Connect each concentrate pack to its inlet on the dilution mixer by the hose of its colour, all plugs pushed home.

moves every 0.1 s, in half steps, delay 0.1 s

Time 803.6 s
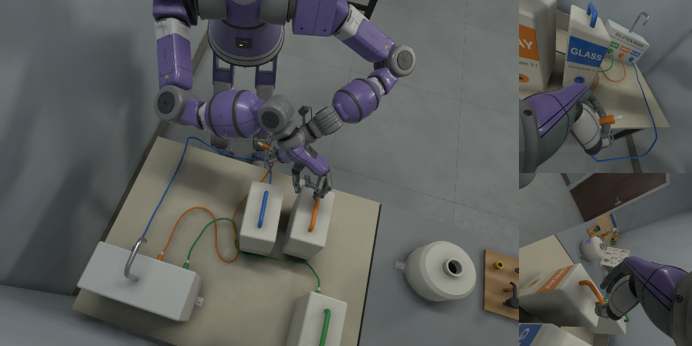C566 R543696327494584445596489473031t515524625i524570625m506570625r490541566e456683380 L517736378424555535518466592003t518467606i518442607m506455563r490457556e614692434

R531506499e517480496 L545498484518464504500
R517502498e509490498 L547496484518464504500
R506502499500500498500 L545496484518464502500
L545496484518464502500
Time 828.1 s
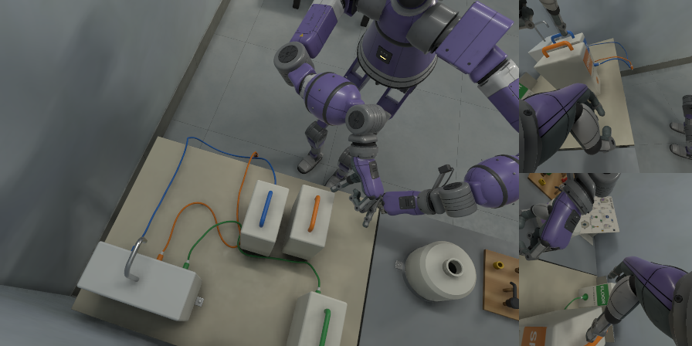C566 R566697318462584462557488418072t515488623i515606624m506544574r490541566e533680415 L607731334513596526599486502013t517473608i517433609m506457575r490460566e690670352

Lt499529517i504469516m498468545
Lt497535511i504468509m497443543
Lt498527503i505481502m499451526
Li504491499m503465507
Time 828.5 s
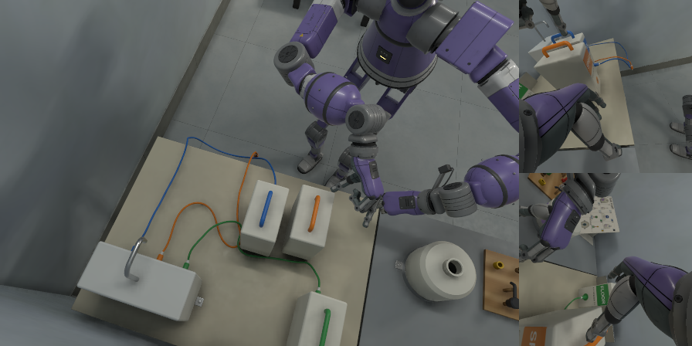C566 R566697318462584462557488418072t515488623i515606624m506544574r490541566e533680415 L607731334513596526599486502089t516507624i521397625m503409625r490460566e690670352

Lm503485500
hold
hold
R497502512497502503500t500508501i500497501 Lt499493501i500503501m501504500
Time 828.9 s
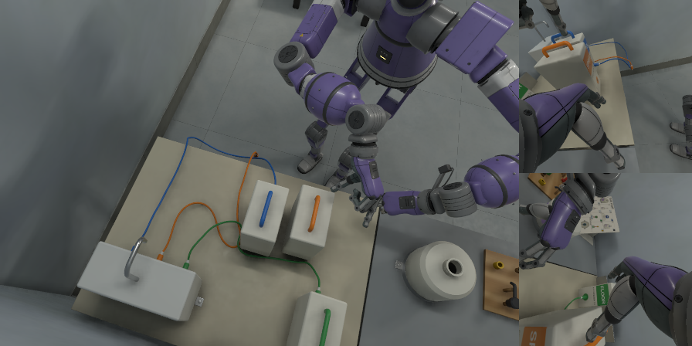C566 R566697318462584462557488418072t515488623i515606624m506544574r490541566e533680415 L607731334513596526599487502096t516512623i524394624m506394625r490460566e690670352

R494504525494506507500t500513502i500492502e476498515 L502500500t499487501i500508501m500510500
R489510547493510511500t500515500i500489502e461498526 Lt500485501i500511501m500512500
R483514564490514516500t500512495i500488501e459508534 Lt500487500i500512500m500512500
R478520579487518520500t500511489i500489495e462526541 L500500500t500488500i500511500m500512500
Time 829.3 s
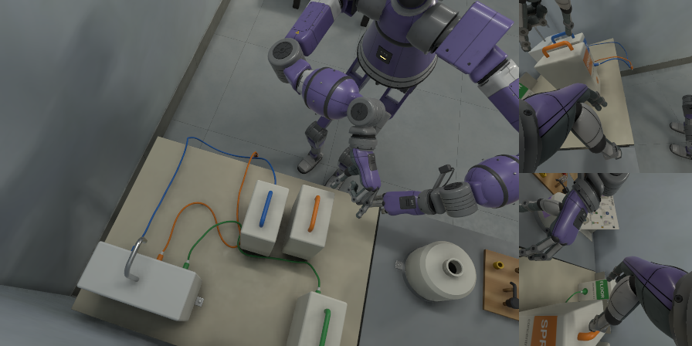C566 R564698327453579460552488415050t515504624i515594626m506544574r490541566e526681420 L607731334513596526599487502076t515497624i524406626m506406625r490460566e690670352

R475522591484520523500t501511484i500490491e463532545 Lt500486500i500511500m500512500
R472526594484520523500t500509486i500490484 Lt500484500i500511500m500512500
R469530589487520520500t501511492i501490486 L498498500t500487500i500511500m500512500
R464540584492516517500t500511497i501490491 L492494500496502501500i500512500m500512500
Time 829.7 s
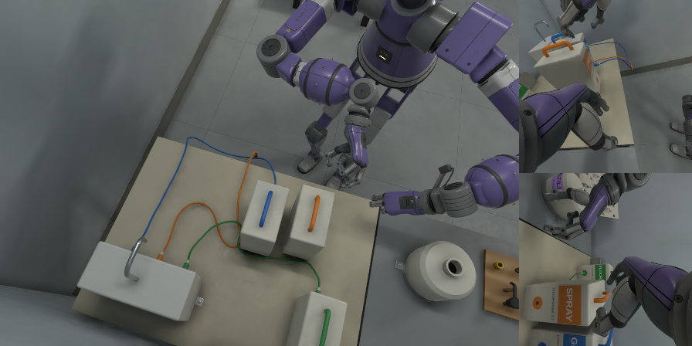C566 R558703345437566459542486411030t516517607i516579611m506544574r490541566e519688430 L607731334512596526599487502044t515480624i524420626m506421625r490460566e690670352

R458550576497512512500t500506499i501490497e475544562 L482488498493502505500t500499500i500510500m500505500
R454560567501508504500i501494499e474540570 L466478498486504507500t500499500i500506500m500505500
R451568561504506501500i501495500e470532575 L453468497482506508500t500498499
R450570558506504499500e469522579 L439458498475510509500t501486497i499506498m500507498r500500498
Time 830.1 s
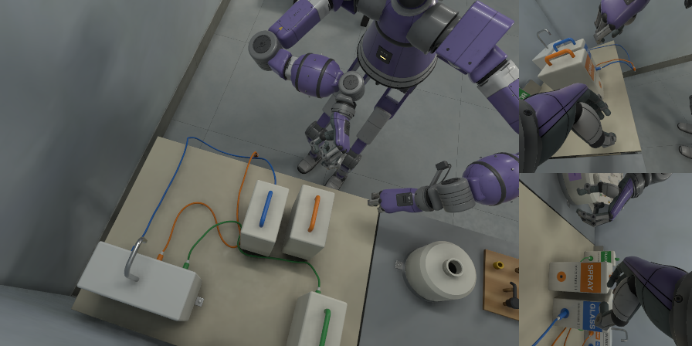C566 R548715360431562463537487408019t516523606i517570608m506544574r490541566e513696445 L601727333509598517600491500033t515477624i524429626m506429625r490460566e688671351

R450570556507502497500i500498500e471516582 L429454496471510512500t500498500i500503500m500501500r500500501
R450572558507502495500i500498500 L423450497468512513500t501490498i499506499m500505499r500500498
R448572558507502495500t501506498i501493497m500500498r500500498 L423448497468512513500t499507502i501497501m500498501r500500501
R448572556507502495500t501502500i500499500m500500501r500499500 L423448497468512513500
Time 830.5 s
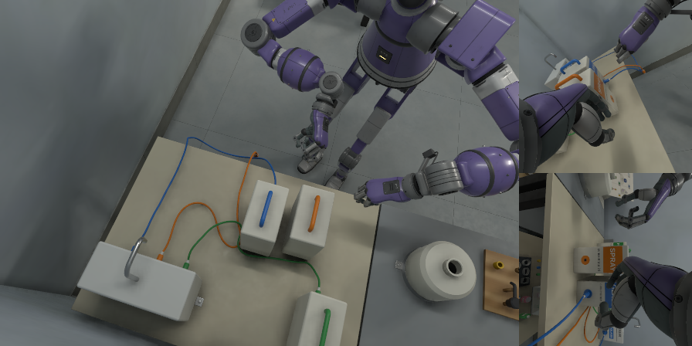C566 R538730373432566467536490407016t516524606i517567607m506544574r490541566e507699463 L585717331501600494600499493020t516469623i523434625m506433624r490460565e680675347

R451570554507502497500t501505499i501496498m500500499r500500499 L423450495468510515500
R450572556507504497500t500499501i499504501m500500501r500500501e487494575 L423450497468512515500t500503500
R450570556505502497500 L423450497468512513500
R457570554504500499500m500500501 L425452495468512513500
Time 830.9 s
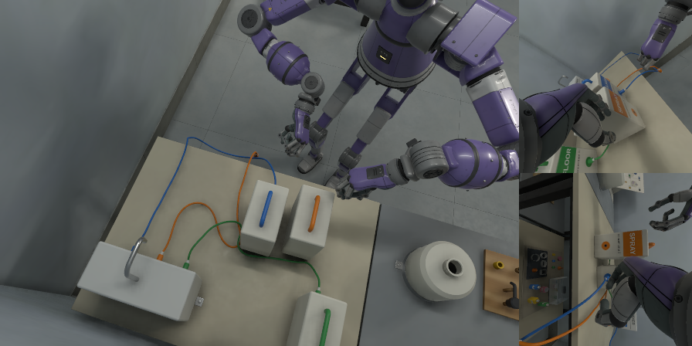C566 R527745384433568471534493406014t517526606i517567607m506543574r490541566e505699479 L568706330490596472598506484031t515476624i524430626m506431625r490460566e668678343

R466568550505498503500i500501501 L427454496470510514500
R479566545506494510500 L435458495473508512500
R487564540505490515500 L446466496477508509500
R498564536504486519500e512514521 L462476497484506509500
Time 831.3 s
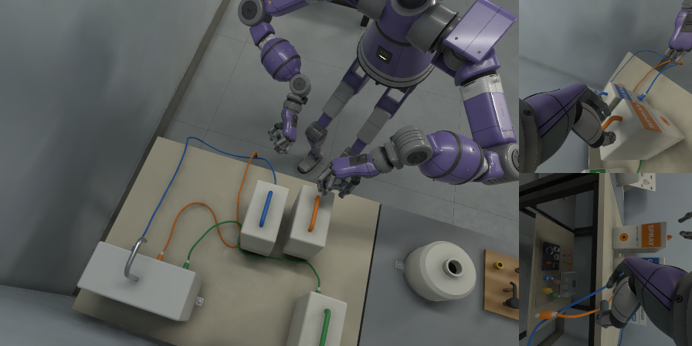C566 R522759394430565471538499407015t517526606i517568608m506543574r490541566e507700489 L554697328480587456597510476031t515476624i524430626m506431625r490460566e657680340

R503562533503486521500e513516515 L474484498488504506500
R507560532503486523500e516520512 L488492499
R507558530503484523500
R506554528503486521500
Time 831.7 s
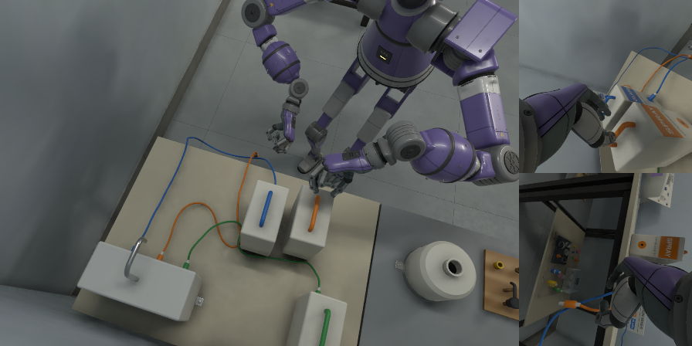C566 R523771401424554464547508412015t517526606i517568608m506543574r490541566e510704492 L551694328477584452596511474031t515476624i524430626m506431625r490460566e654680340

R505546524502488517500
R502534519501492513500
R501524513502494509500
R501510504
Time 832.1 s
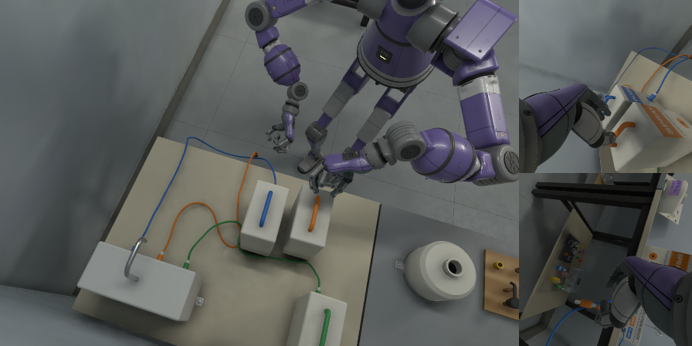C566 R523778405421547460552514415015t517526606i517568608m506543574r490541566e512707493 L551694328477584452596511474031t515476624i524430626m506431625r490460566e654680340

hold
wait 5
R500498500
hold
hold
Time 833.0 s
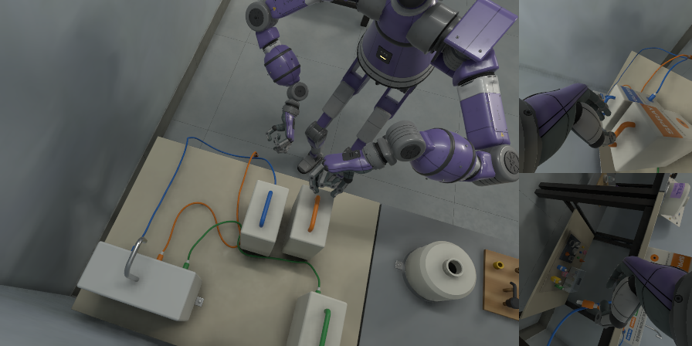C566 R523778405421547460552515416015t517526606i517568608m506543574r490541566e512707493 L551694328477584452596511474031t515476624i524430626m506431625r490460566e654680340

hold
R493506496500496502500
R485512494501488504500
R474518490502480509500
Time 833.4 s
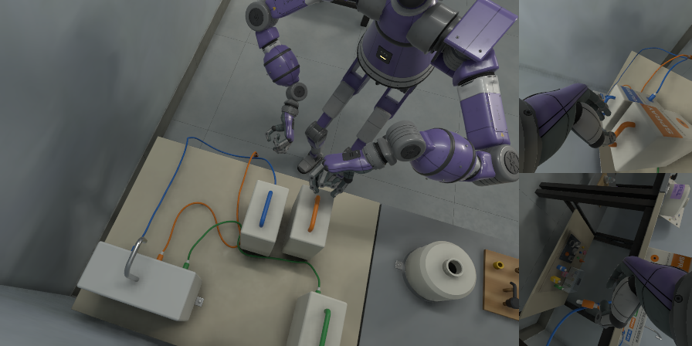C566 R522779404422546457555515418015t517526606i517568608m506543574r490541566e512707493 L551694328477584452596511474031t515476624i524430626m506431625r490460566e654680340

R464526488503474513500
R462528485503472513500
R462526485502476511500e491492486
R469520485503484507500
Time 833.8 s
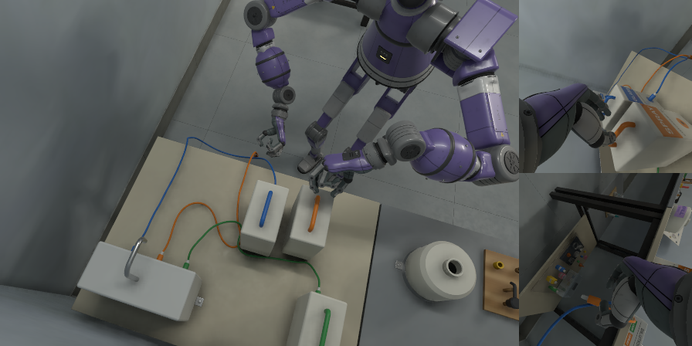C566 R515784400427540444567522429015t517526606i517568608m506543574r490541566e510705491 L551694328477584452596511474031t515476624i524430626m506431625r490460566e654680340

R475516484
R479512483500498500500
R481510485
R486506489500500500500
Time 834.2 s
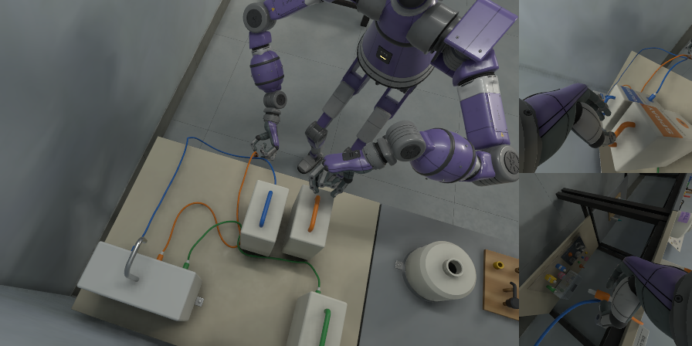C566 R510787397429539442569523432015t517526606i517568608m506543574r490541566e510706488 L551694328477584452596511474031t515476624i524430626m506431625r490460566e654680340

R492504492
hold
hold
hold
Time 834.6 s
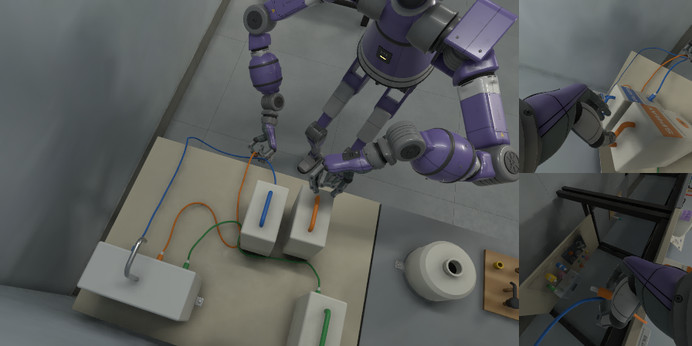C566 R509788396429539442569524432015t517526606i517568608m506543574r490541566e510706487 L551694328477584452596511474031t515476624i524430626m506431625r490460566e654680340

hold
hold
R502502502
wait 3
R498500498497498503500
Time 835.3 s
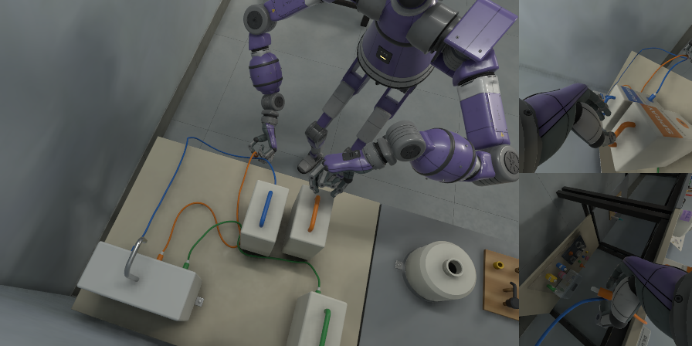C566 R509788396429539442569523432015t517526606i517568608m506543574r490541566e510706488 L551694328477584452596511474031t515476624i524430626m506431625r490460566e654680340

R498500498494496507500
R498500498494496509500
R498500498494498507500
R500500498
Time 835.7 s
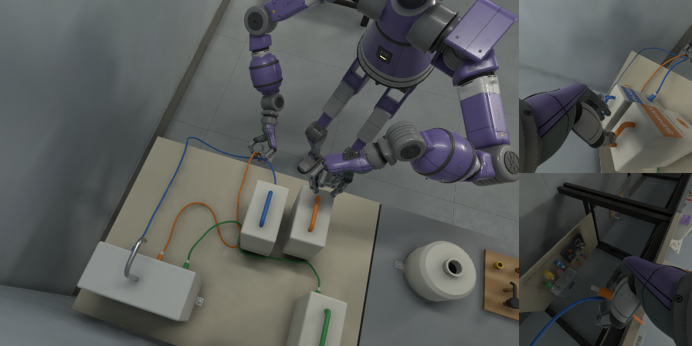C566 R508788396428533439569524432015t517526606i517568608m506543574r490541566e511707487 L551694328477584452596511474031t515476624i524430626m506431625r490460566e654680340

hold
hold
Rt501505500i501495500
hold
Ri500495500
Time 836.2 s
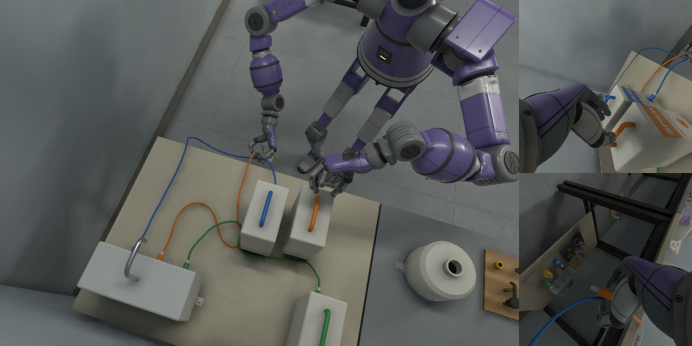C566 R509788396428533438569524432012t517527606i518566608m506543574r490541566e512708487 L551694328477584452596511474031t515476624i524430626m506431625r490460566e654680340

Rt500502500i500495500
Rt500501500i500495500
Rt500502500i501495500
Rt500503500i501495500
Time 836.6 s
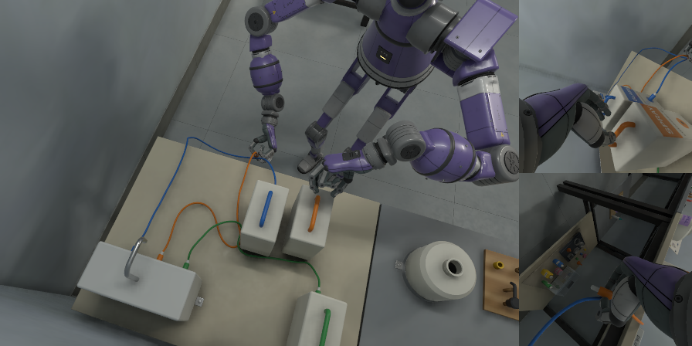C566 R509788396428533438569524432006t518531606i518560608m506543574r490541566e512708487 L551694328477584452596511474031t515476624i524430626m506431625r490460566e654680340

Rt500502499i500496498
Rt501510495i502489493m500500498r500500498
Rt502518490i503483488m500500497r500500497
Rt502520488i504482487m500500497
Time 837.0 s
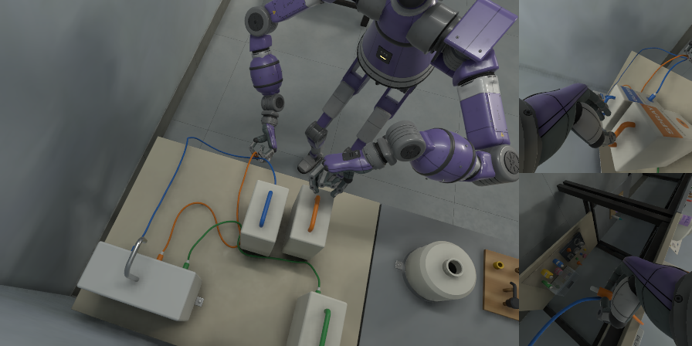C566 R509788396428533438569524432003t518533606i519558607m506543573r490541565e512708487 L551694328477584452596511474031t515476624i524430626m506431625r490460566e654680340

Rt503521489i504481488m500500497r500500497
Rt503520490m500500497r500500497
Rt503519490m500500497
Ri504480487m500500497r500500497
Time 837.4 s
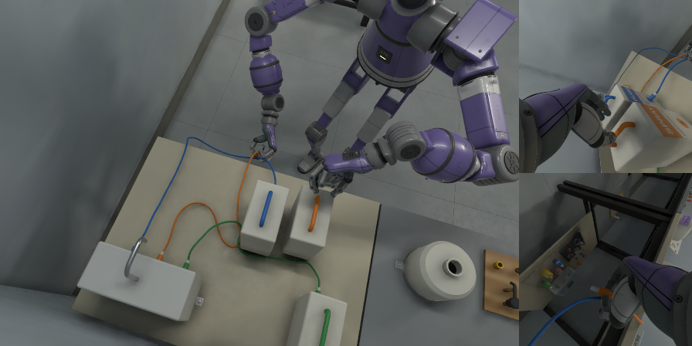C566 R509788396428533438569524432002t517534606i518558608m506544569r490541561e512708487 L551694328477584452596511474031t515476624i524430626m506431625r490460566e654680340

hold
Rm500500497r500501497
hold
Rm500500497r500501498
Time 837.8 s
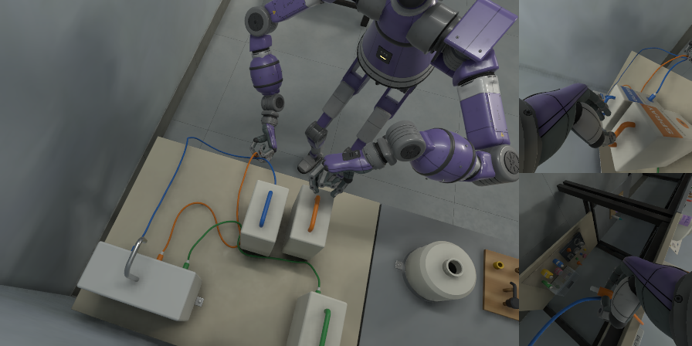C566 R509788396428533438569524432002t517534606i519558608m506544566r490541558e512708487 L551694328477584452596511474031t515476624i524430626m506431625r490460566e654680340

R503498503502500500500
R503494505506502499500
R505490507511506496500m500501499r500501499
R504488509518510492500
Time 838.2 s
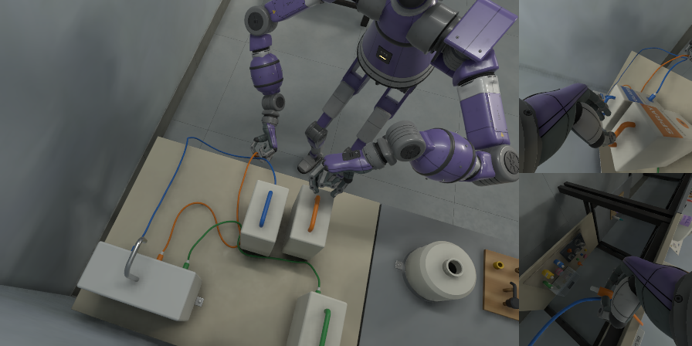C566 R509787396428535440569526432002t517534606i519558608m506544564r490542557e511706488 L551694328477584452596511474031t515476624i524430626m506431625r490460566e654680340

R504486509525512489500
R502482509530512486500
R500482508532514485500
R500482508534516485500
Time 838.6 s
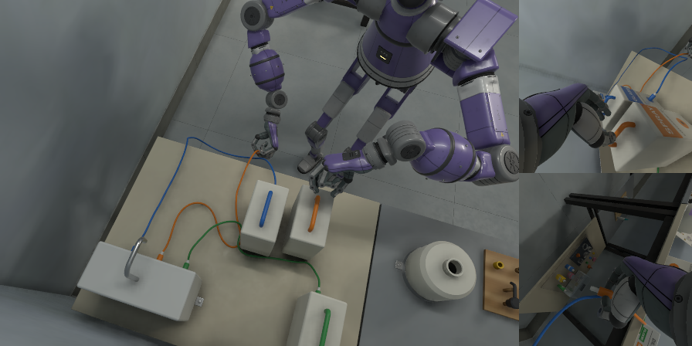C566 R510784399427550454565533432002t517534606i519558608m506544563r490543556e505699486 L551694328477584452596511474031t515476624i524430626m506431625r490460566e654680340

R501482506536516488500e469448448
R500480508537514492500e474446443
R500476508538512496500e479448440
R502472509539512501500
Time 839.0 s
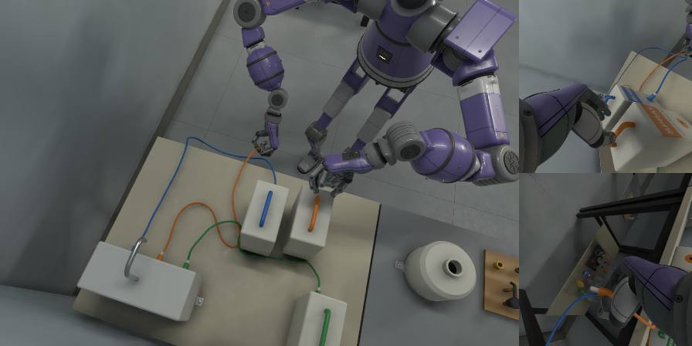C566 R510781401427564475561545435002t517534606i519558608m506544563r490543556e500689475 L551694328477584452596511474031t515476624i524430626m506431625r490460566e654680340

R502472511540510505500
R502470511539508507500
R500470510539510507500
R500470508539510507500
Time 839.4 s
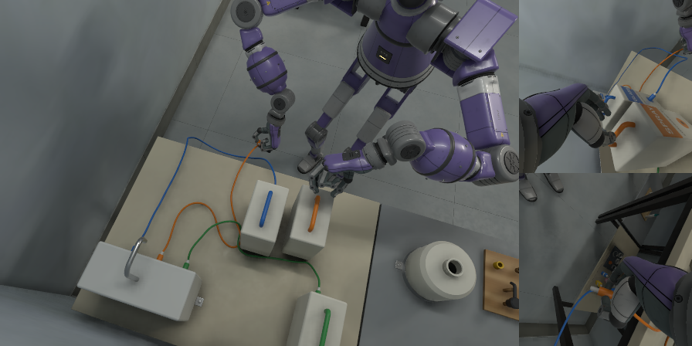C566 R510775404424565498556563446002t517534606i519558608m506544563r490543556e499681463 L551694328477584452596511474031t515476624i524430626m506431625r490460566e654680340

R500470508539510507500
R502470509539510507500
R502468509539508507500
R499464506538508505500
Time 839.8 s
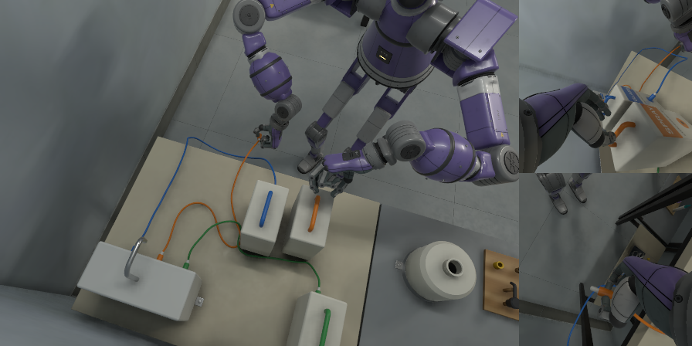C566 R510768407422559520550579463002t517534606i519558608m506544563r490543556e501676451 L551694328477584452596511474031t515476624i524430626m506431625r490460566e654680340

R497460503536506502500e515476452
R496452501535504500500e514472456
R496446499535500498500
R495440497533498497500
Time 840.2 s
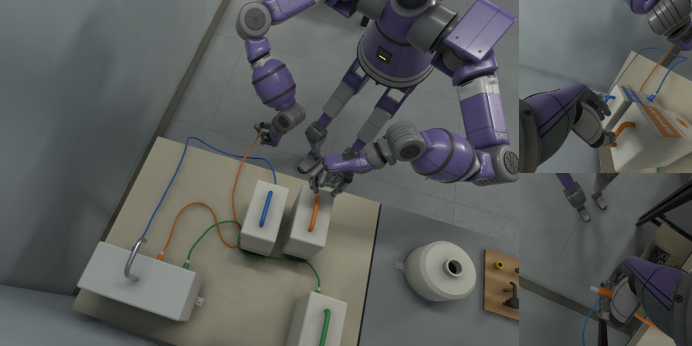C566 R509759409422550536548586483002t517534606i519558608m506544563r490543556e504671443 L551695328477584452596511474031t515476624i524430626m506431625r490460566e654680340

R495438495532498495500
R495442495530498495500
R493448494528498496500
R495460497523500497500
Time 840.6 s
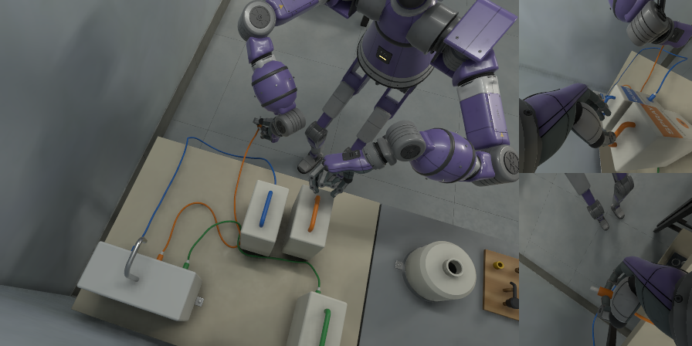C566 R509746408423544545551586504002t517534606i519558608m506544563r490543556e506666438 L551694328477584452596511474031t515476624i524430626m506431625r490460566e654680340

R496472499515500497500
R498484500508500500500
R500494500504500501500t504519489m500501500
hold
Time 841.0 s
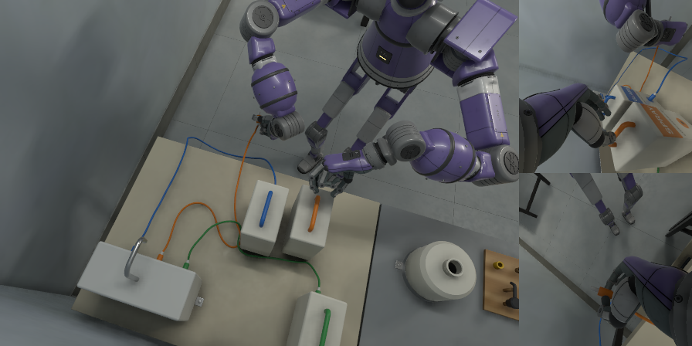C566 R508741408423541549552584512002t517534606i519558608m506545563r490543556e507665436 L551694328477584452596511474031t515476624i524430626m506431625r490460566e654680340

hold
hold
R500500502
R501500506
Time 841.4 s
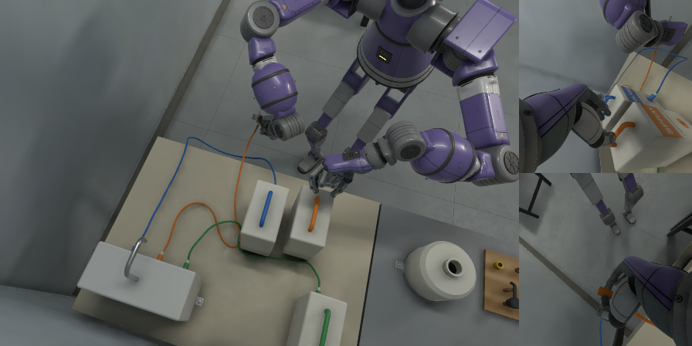C566 R508741408423540550552584513003t518534605i519558608m506545563r490543556e507665436 L551694328477584452596511474031t515476624i524430626m506431625r490460566e654680340

R502498511
R501496513
R501496513
R501498513
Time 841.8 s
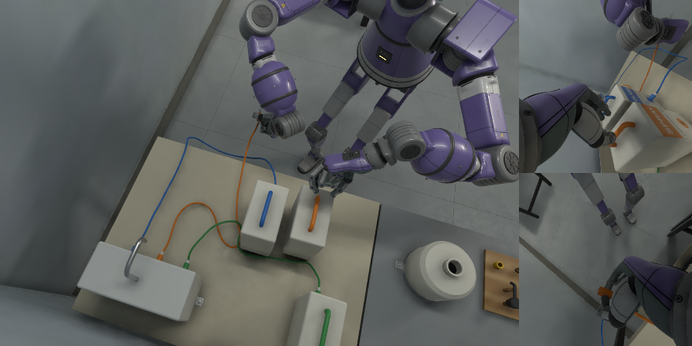C566 R508740410423540550552584513003t518534605i519558608m506545563r490543556e506665438 L551694328477584452596511474031t515476624i524430626m506431625r490460566e654680340

R501498513
R502496511
R502496511
R501496513e497490505
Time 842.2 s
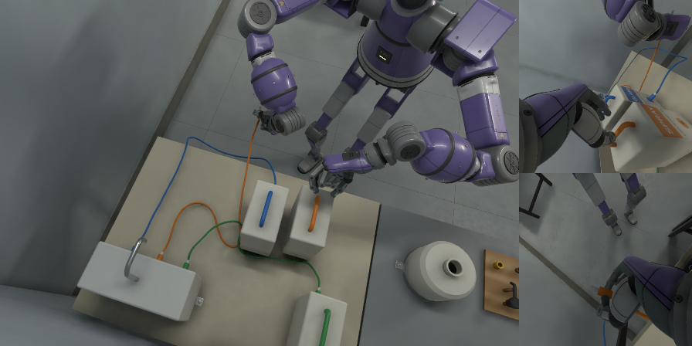C566 R509740412423540550552584513003t518534605i519558608m506545563r490543556e505664440 L551694328477584452596511474031t515476624i524430626m506431625r490460566e654680340

R501498513
R501498513
R503498513
R503496513
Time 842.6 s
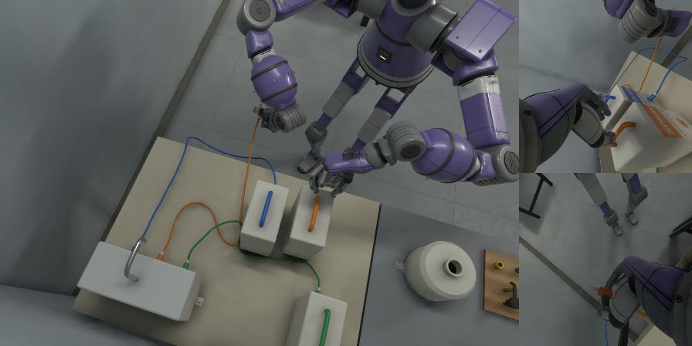C566 R509739415423540550552584513003t518534605i519558608m506545563r490543556e504663441 L551695328477584452596511474031t515476624i524430626m506431625r490460566e654680340

R501496513
R501498513
R501498513
R501498513
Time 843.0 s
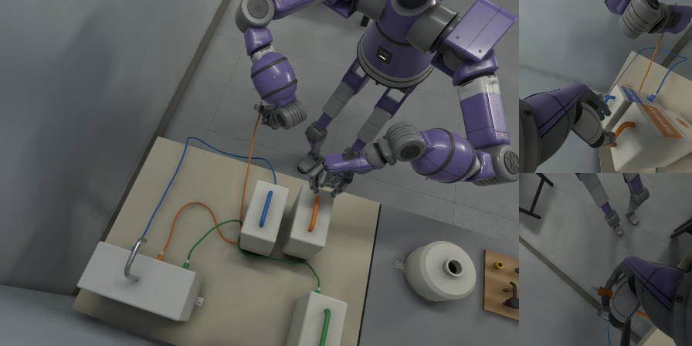C566 R509739417423540550552584513003t518534605i519558608m506545563r490543556e503662443 L551695328477584452596511474031t515476624i524430626m506431625r490460566e654680340

R501496513
R503496513
R503496513
R501496513
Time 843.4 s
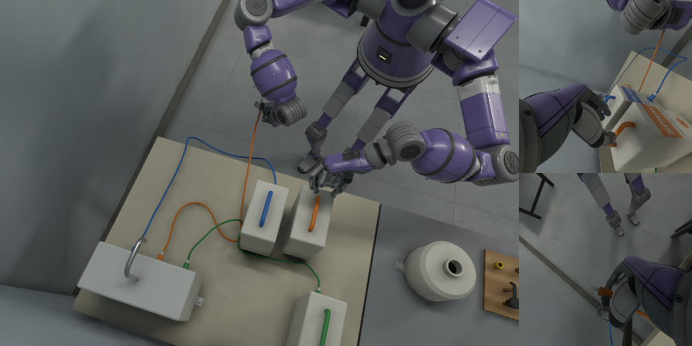C566 R510738420423540550552584513003t518534605i519558608m506545563r490543556e502662444 L551695328477584452596511474031t515476624i524430626m506431625r490460566e654680340

R501496513
R501498513
R501498515
R501496515
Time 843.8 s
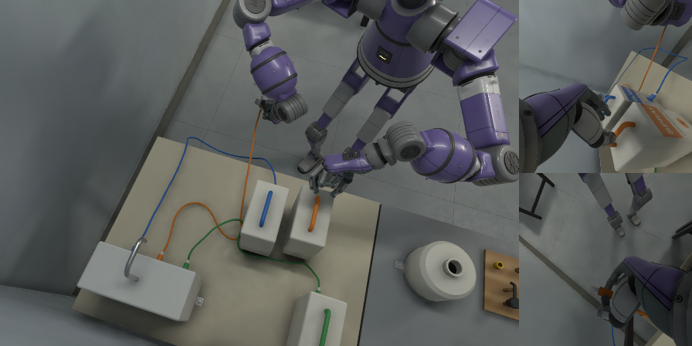C566 R510737422423540550552584513003t518534605i519558608m506545563r490543556e501661446 L551695328477584452596511474031t515476624i524430626m506431625r490460566e654680340

R503496513
R503496513
R501496513
R501496515
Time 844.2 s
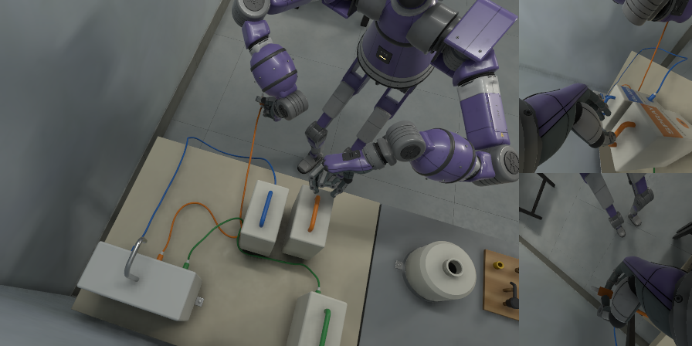C566 R510737424423540550552584513003t518534605i519558608m506545563r490543556e501661448 L551695328477584452596511474031t515476624i524430626m506431625r490460566e654680340

R503498515
R503498515
R503498515
R503496515
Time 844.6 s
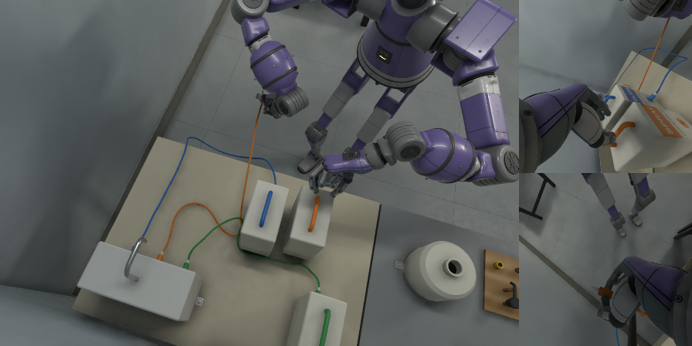C566 R511736427423540550552584513002t518534605i519558608m506545563r490543556e500660450 L551695328477584452596511474031t515476624i524430626m506431625r490460566e654680340

R501496515
R501498515
R503498515
R503498515
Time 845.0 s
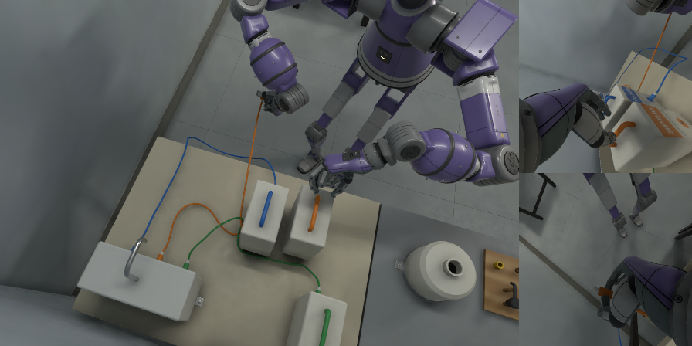C566 R511736429423540550552584513002t518534605i519558608m506545563r490543556e499660452 L551695328477584452596511474031t515476624i524430626m506431625r490460566e654680340

R503496515
R503496515
R503496515
R501498515
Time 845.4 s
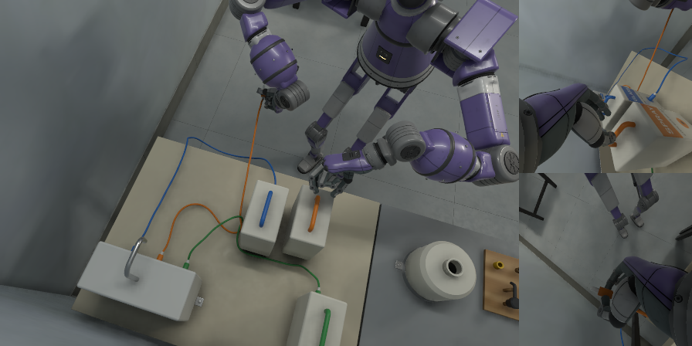C566 R512735431423540550552584513002t518534605i519558608m506545563r490543556e498660453 L551695328477584452596511474031t515476624i524430626m506431625r490460566e654680340

R501498515
R501498515
R500500498
hold
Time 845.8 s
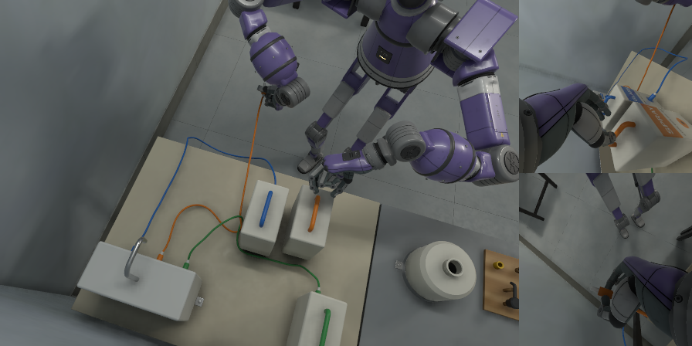C566 R512734434423540550552584513002t518534605i519558608m506545563r490543556e498659455 L551695328477584452596511474031t515476624i524430626m506431625r490460566e654680340

hold
hold
hold
hold
R509498496500504500500
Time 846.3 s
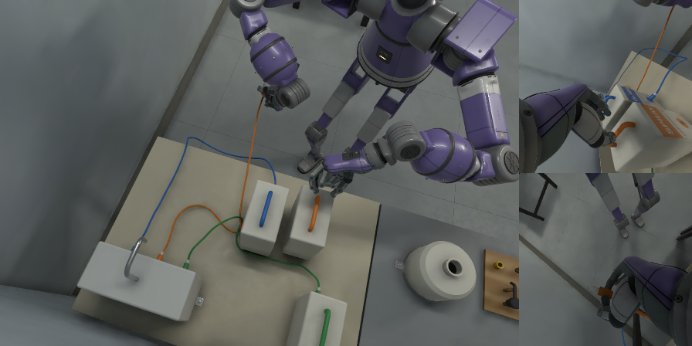C566 R512735432423540550552584513003t518534605i519558608m506545563r490543556e498660454 L551695328477584452596511474031t515476624i524430626m506431625r490460566e654680340

R519494490498510500500
R533490481498518500500t504519490i504480486
R547486472498524500500
R562482463498532500500
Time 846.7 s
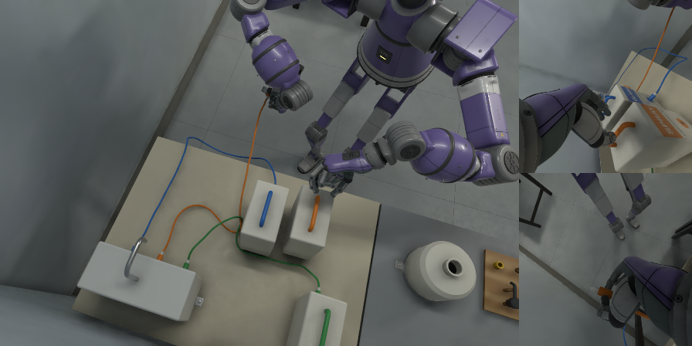C566 R518733429430541558554584506003t519534606i519558608m506545563r490543556e500660450 L551694328477584452596511474031t515476624i524430626m506431625r490460566e654680340

R569480458496538499500
R570482456496540499500e520502459
R563484457497540497500e518500465
R555488459497538497500e517502471
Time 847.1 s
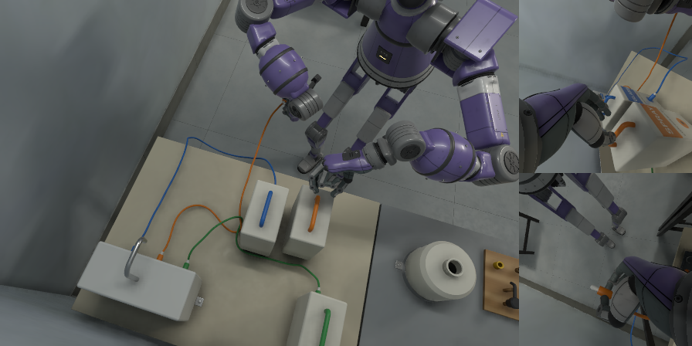C566 R533729421448543574554584489003t519534606i518558608m506545563r490543556e504661441 L551695328477584452596511474031t515476624i524430626m506431625r490460566e654680340

R546492461496540499500
R541494464498540500500
R537496463498540500500
R535496463498540500500
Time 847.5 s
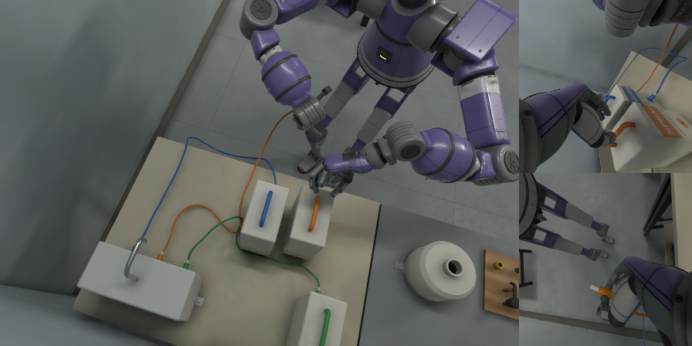C566 R543728413471545585549583473003t519534606i518558608m506545563r490543556e507663437 L551694328477584452596511474031t515476624i524430626m506431625r490460566e654680340

R535496463498540500500
R537496463498540498500
R537498465498538498500e506502491
R533498464498540500500
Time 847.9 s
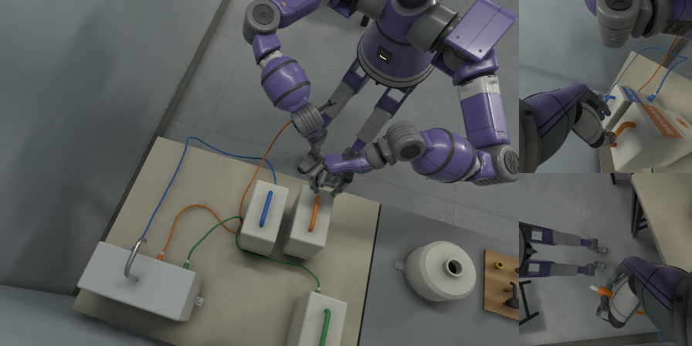C566 R552727406497545589540582459003t519534606i518558608m506545563r490543556e508664434 L551695328477584452596511474031t515476624i524430626m506431625r490460566e654680340

R528498467498540502500
R520500468498540502500
R512504468497538503500
R505506468499538506500
